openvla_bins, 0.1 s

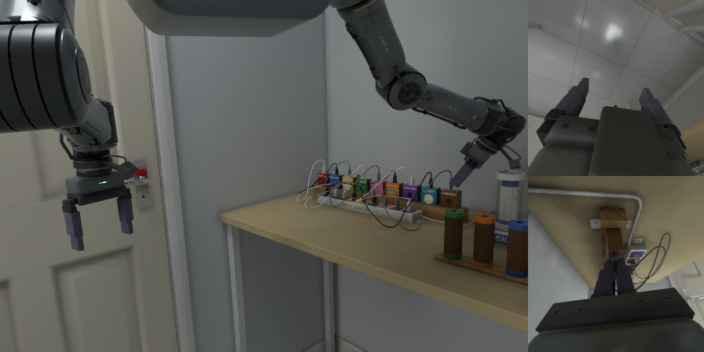R 578 16 1144, -41 77 48, -59 18 -79, 11. L -316 116 751, 6 98 18, 60 -18 78, 94. Base. Camera 375, -6 -98 -18

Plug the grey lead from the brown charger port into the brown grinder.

127 130 128 128 128 128 0 128 128 128 128 128 128 255 128 128 128
